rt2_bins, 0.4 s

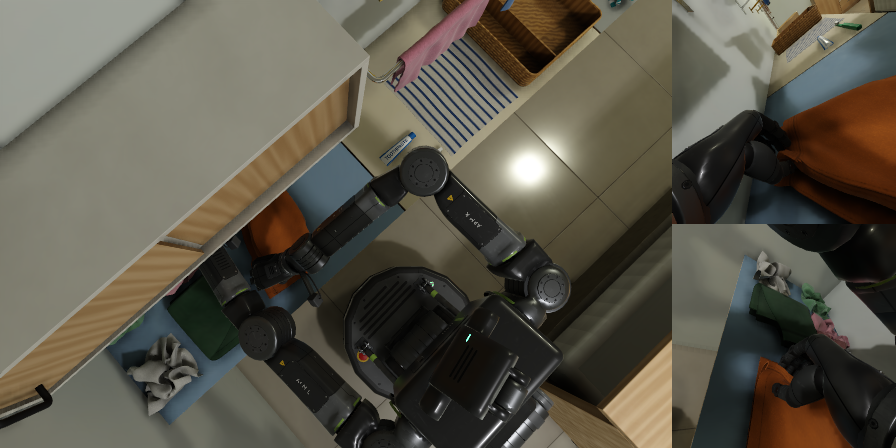R 471 175 25, 0 10 -99, 46 88 9, 19, tips 15 29 125, 21 63 125, 4 64 125, -12 63 121, -28 65 109. L 684 53 23, 3 -22 -97, -12 97 -22, 20, tips 15 -28 125, 21 -64 125, 4 -64 125, -12 -63 121, -28 -65 109. Base. Camera 361 56 1179, 8 -9 -99, -71 -70 0

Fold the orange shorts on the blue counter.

0 126 125 157 137 118 111 190 128 126 128 128 132 128 129 131 128 128 131 128 127 132 128 127 156 147 121 127 147 185 128 131 128 128 125 127 128 125 127 128 124 128 128 125 128 128 128 128
